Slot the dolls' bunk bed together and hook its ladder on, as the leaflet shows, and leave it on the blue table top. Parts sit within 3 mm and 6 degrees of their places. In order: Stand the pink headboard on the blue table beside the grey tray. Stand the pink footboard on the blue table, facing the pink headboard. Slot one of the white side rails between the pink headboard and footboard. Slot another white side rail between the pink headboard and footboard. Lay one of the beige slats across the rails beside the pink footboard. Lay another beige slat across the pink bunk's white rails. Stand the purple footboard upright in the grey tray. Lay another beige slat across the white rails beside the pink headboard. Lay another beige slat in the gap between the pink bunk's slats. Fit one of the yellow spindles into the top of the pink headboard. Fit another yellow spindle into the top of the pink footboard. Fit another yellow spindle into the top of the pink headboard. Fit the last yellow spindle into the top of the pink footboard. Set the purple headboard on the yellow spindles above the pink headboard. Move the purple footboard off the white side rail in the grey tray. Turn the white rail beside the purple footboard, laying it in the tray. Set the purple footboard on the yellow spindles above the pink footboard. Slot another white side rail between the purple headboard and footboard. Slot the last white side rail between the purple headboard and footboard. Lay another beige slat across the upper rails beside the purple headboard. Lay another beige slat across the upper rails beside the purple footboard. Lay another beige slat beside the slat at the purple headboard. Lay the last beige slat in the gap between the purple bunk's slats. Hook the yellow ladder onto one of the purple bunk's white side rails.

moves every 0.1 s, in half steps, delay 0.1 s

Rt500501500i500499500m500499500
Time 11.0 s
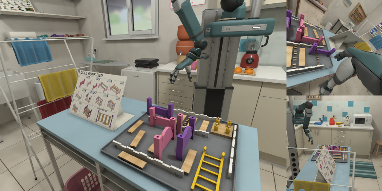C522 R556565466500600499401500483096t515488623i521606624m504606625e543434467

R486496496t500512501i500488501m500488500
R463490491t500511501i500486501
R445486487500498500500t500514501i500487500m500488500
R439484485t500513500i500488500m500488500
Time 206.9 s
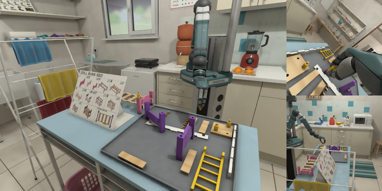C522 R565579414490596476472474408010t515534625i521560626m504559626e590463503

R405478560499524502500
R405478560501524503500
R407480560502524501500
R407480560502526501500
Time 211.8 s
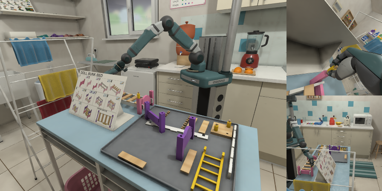C522 R434579500480598497404480479010t515534625i521560626m504559626e541481525

R500512500
R502514501
R500516500
R500510500
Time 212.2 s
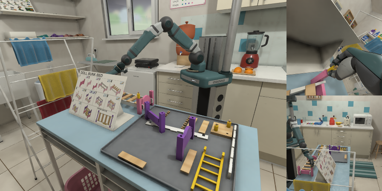C522 R434582500480598497404480479010t515534625i521560626m504559626e540482525

hold
hold
hold
hold
Rt501507498i500496499m500496499
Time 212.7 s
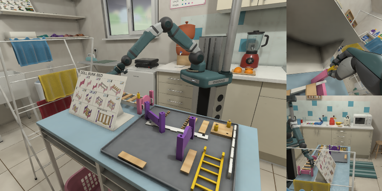C522 R433582500480598497404480479010t515534625i521560626m504559626e539483525

Rt500502500i500499500m500499500
Rt500499500i500501500m500501500
Rt500497500i500503500m500503500
Rt500495500i500505500m500505500
Rt500491499i500510499m500511498
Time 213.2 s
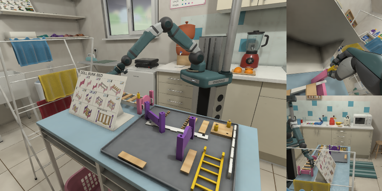C522 R434583500480598497404480479015t515531625i521562626m504561627e539483525

Rt500494500i500506500m500508499
Rm500504499
Ri500499500
Rt500501500
R500500500m500499500
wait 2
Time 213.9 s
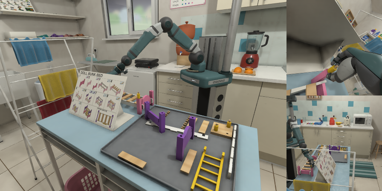C522 R434583500480598497404480479028t515525625i521568626m504569625e539483525

R500476500
R500450500
R502440501
R505442498
